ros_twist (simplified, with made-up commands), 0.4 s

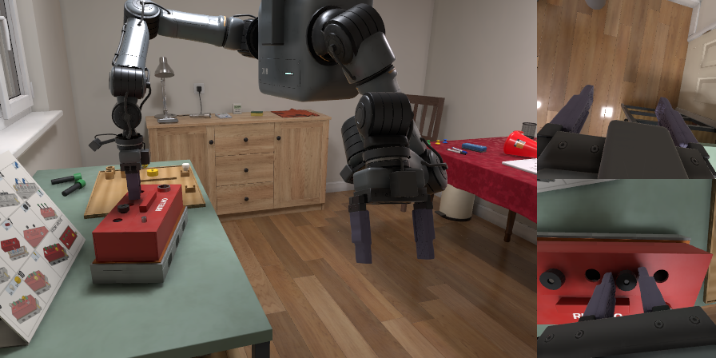R 470 -97 142, 0 0 -100, -25 -97 0, 35. L 221 595 228, 16 41 -90, 98 -19 9, 94. Base. Camera 634 980 511, -45 -84 -31, -88 47 1

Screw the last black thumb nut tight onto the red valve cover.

right_twist: {linear: {x: -0.001, y: 0.000, z: 0.000}, angular: {x: 0.01, y: 0.00, z: 1.97}}
right_gripper: {position: 0.035}
left_twist: {linear: {x: 0.000, y: 0.000, z: 0.000}, angular: {x: 0.00, y: 0.00, z: 0.00}}
left_gripper: {position: 0.094}
cmd_vel: {linear: {x: 0.000, y: 0.000}, angular: {z: 0.000}}
